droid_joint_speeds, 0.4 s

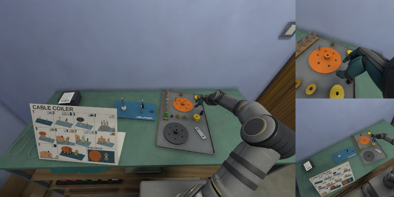R joints 57 43 41 88 -7 20 4, 595 -176 98, 15 35 -92, 92 -40 0, 19, tips 13 17 104, 13 61 105, 5 37 62. Torso joints 516. Base. Camera 23 157 675, 74 -1 -68, -2 -100 0

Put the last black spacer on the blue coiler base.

[0.19, 0.15, 0.00, -0.08, -0.03, 0.03, -0.23, 0.77, 0.000, 0.000, 0.000, 0.000, 0.000, 0.000, 0.000, 0.000, 0.000, 0.000, 0.000, 0.000, 0.000]
